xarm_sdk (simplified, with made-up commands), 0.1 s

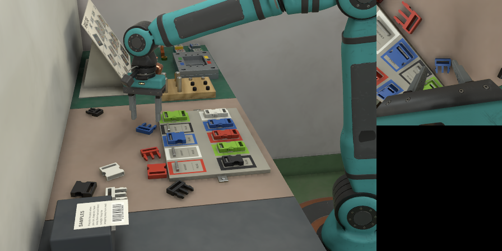R 627 -258 56, 2 5 -100, 90 -43 -1, 61. Camera 756 857 614, -20 -86 -47, -97 23 -1
arm.set_servo_cartesian([626.7, -258.5, 56.5, -179.7, -3.1, 64.6])
arm.set_gripper_position(475)

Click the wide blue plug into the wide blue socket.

arm.set_servo_cartesian([633.3, -265.5, 49.4, -179.6, -0.6, 52.0])
